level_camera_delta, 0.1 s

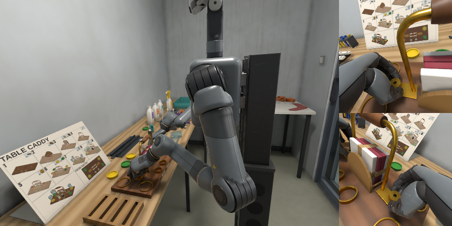R -112 496 931, -1 94 -35, -99 -6 -12, 20, tips 16 30 123, 25 68 124, 6 66 124, -13 40 61. L -180 495 711, -15 94 31, 96 6 29, 19, tips 18 -31 122, 25 -66 124, 6 -68 124, -13 -40 61. Base. Camera 545, -2 27 96, 100 6 0

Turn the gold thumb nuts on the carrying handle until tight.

R499499497500544501485t502508498i500495499m500495498r500500498 L500499500501544500485t499493499i500505499m500505499r500499497 B500500500
